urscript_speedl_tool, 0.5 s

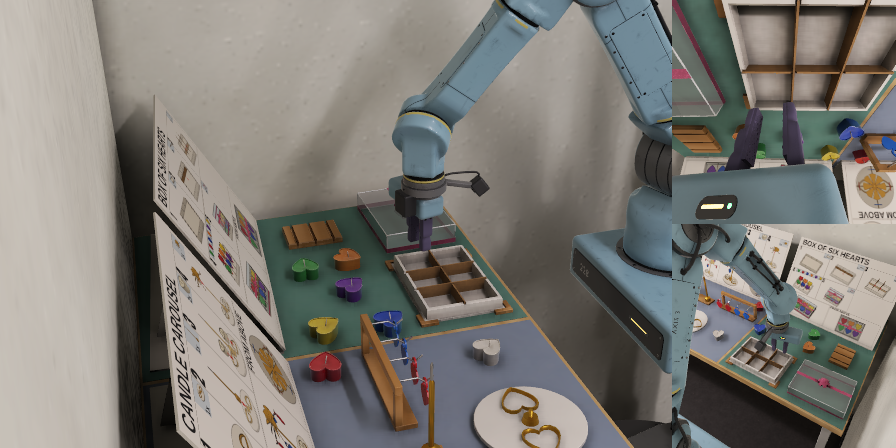R 110 677 1237, 0 100 0, 44 0 -90, 25. Camera 745, -2 46 89, 100 4 0

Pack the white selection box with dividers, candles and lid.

speedl(in_tool([-0.213, -0.125, 0.005, 0.00, 0.00, -0.94]), a=5)
rq_move(55)
